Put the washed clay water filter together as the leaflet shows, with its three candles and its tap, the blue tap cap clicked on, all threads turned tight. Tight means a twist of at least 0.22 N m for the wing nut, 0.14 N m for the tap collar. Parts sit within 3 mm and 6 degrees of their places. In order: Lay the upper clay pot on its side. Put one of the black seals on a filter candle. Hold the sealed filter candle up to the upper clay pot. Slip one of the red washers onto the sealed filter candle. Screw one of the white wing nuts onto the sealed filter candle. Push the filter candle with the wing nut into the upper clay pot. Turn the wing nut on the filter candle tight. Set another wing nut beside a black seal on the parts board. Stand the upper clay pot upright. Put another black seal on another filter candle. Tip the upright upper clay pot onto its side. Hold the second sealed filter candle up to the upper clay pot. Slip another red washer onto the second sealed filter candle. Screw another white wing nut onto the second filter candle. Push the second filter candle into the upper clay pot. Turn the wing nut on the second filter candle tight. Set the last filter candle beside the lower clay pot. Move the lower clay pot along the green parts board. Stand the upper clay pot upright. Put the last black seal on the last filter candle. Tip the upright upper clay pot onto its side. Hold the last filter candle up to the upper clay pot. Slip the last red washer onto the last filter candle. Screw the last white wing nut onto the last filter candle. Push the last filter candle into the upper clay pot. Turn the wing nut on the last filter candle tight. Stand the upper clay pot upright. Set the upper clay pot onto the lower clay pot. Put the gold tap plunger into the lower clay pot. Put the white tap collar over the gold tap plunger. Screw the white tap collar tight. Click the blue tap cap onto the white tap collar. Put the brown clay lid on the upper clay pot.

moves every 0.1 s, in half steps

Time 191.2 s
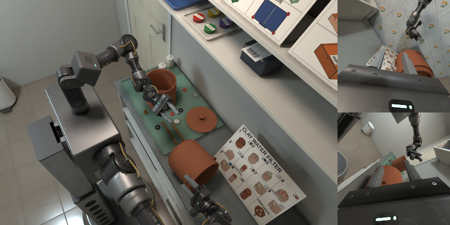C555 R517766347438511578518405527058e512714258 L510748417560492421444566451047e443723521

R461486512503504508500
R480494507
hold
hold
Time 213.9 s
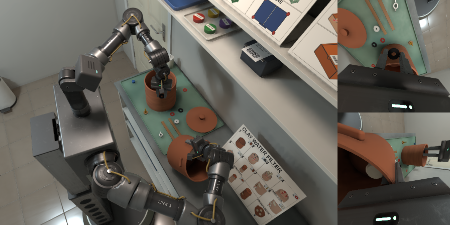C555 R527773397452563561463422550009e536728296 L492773476499600500401499515032e455682519

R584476445491500489500 L497456621500442500500
R584482445490502490500 L494470623501438502500
R580490446487500490500 L493484629501436502500
R573492454486498488500e512442519 L492492630503436500500
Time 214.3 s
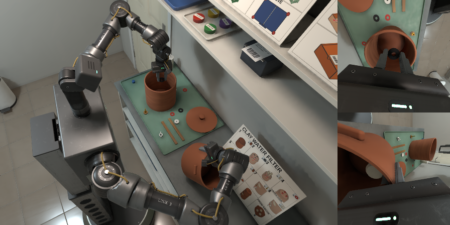C555 R544772386455570556458428556009e537720296 L492766501499600499404498473032e440679528

R546510472481494482500e514446527 L490498631502436499500
R514528495479490479500e514464537 L490504631502436499500
R479530516476484478500e517480548 L491508633502434499500
R458522527474480480500e514484555 L493512632504434499500e488516507
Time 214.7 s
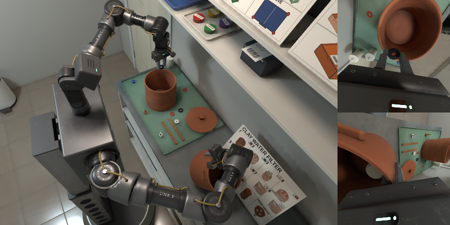C555 R549779384462582543445442561009e539713303 L491766527499600498426498433032e432682533

R449516529475478477500e513478556 L494518630503432500500e500526503
R449516522477478477500e510468553 L499516630503432500500e504514499
R449518516480478477500e507468552 L499522620503434500500e526530498
R447520510480478475500 L500526608504434499500
